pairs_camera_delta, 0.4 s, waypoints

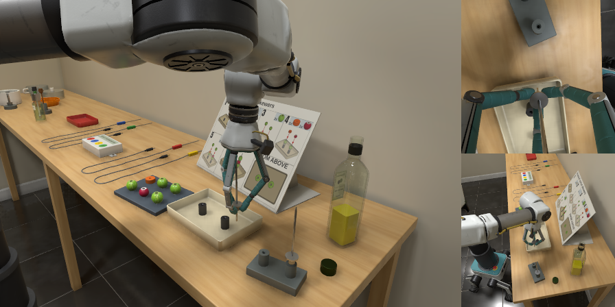R 14 121 715, -5 93 36, -100 -2 -8, 10, tips 0 -11 198, 10 6 198, -10 6 198. Camera 474, 0 -93 -36

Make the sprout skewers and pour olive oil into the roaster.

position x=-62 y=-28 z=+87 rotation rx=+0.2 ry=-7.2 rz=-2.6 grip=-10 thumb thumb_x=+0 thumb_y=+5 thumb_z=-1 index index_x=-11 index_y=-5 index_z=-4 middle middle_x=+11 middle_y=-5 middle_z=-4
